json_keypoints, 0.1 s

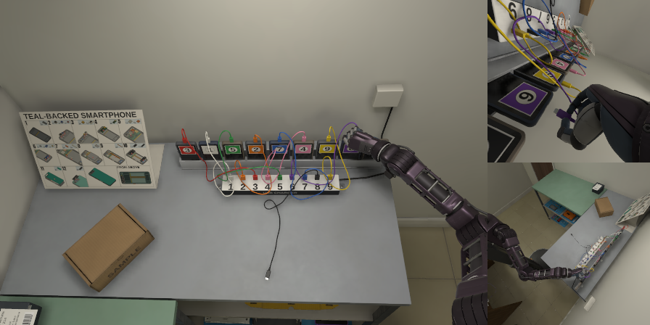R 164 -767 191, -7 -93 -37, 99 -10 6, 3, tips 16 28 90, 15 49 91, 5 38 53, -9 36 47, -18 35 43. Base. Camera 478 -51 1240, 4 -52 -85, -99 7 -8
{"arm": {"points": [172.6, -655.3, 235.6, 152.8, -765.4, 190.6, 175.7, -767.6, 192.0], "thumb": [16.3, 27.6, 90.0], "index": [15.4, 48.9, 91.3], "middle": [5.3, 37.6, 53.3], "ring": [-8.6, 35.8, 47.1], "little": [-18.0, 35.1, 43.2]}, "base": [0.0, 0.0, 0.000]}

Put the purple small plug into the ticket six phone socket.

{"arm": {"points": [172.7, -655.1, 231.6, 153.7, -766.1, 189.0, 174.2, -767.9, 189.6], "thumb": [16.6, 31.4, 88.3], "index": [16.2, 44.7, 89.1], "middle": [5.3, 37.5, 53.4], "ring": [-8.9, 35.1, 47.6], "little": [-17.6, 35.1, 43.5]}, "base": [0.2, 0.1, 0.000]}
